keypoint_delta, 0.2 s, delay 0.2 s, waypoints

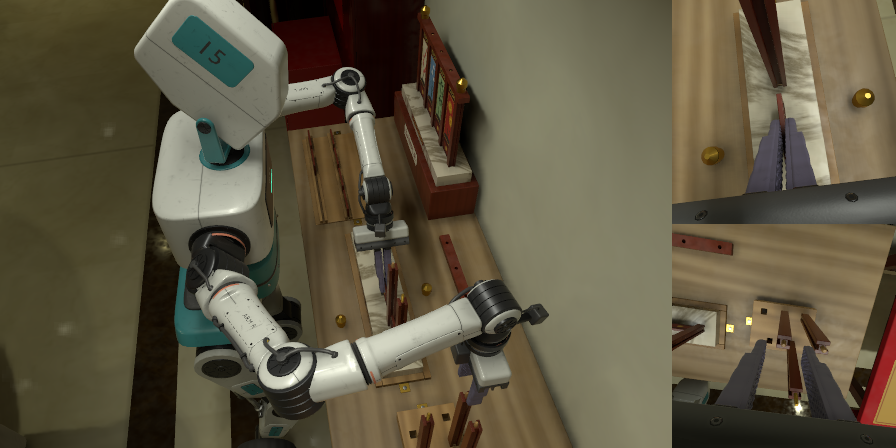R 184 948 428, 0 100 0, 15 0 -99, 43. L 59 1182 802, 6 90 -43, -99 0 -15, 5. Base. Camera 2029, -4 76 65, 100 6 0

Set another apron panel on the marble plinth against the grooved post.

R499500501500500498500500498 L501504484507500500497500498 B500500500
